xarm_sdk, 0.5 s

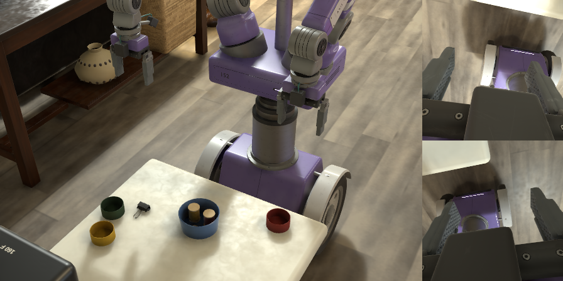R 487 -217 300, 0 0 -100, 0 -100 0, 94. L 433 269 268, 0 0 -100, 0 -100 0, 94. Camera 1503 681 1059, -68 -43 -60, -52 85 -2
right.set_servo_cartesian([487.2, -216.7, 300.5, -180.0, 0.0, 0.0])
right.set_gripper_position(850)
left.set_servo_cartesian([432.6, 268.7, 268.5, 180.0, 0.0, 0.0])
left.set_gripper_position(850)

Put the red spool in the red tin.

right.set_servo_cartesian([487.0, -216.6, 258.4, -180.0, 0.0, 0.0])
left.set_servo_cartesian([432.4, 268.5, 226.3, 180.0, 0.0, 0.0])
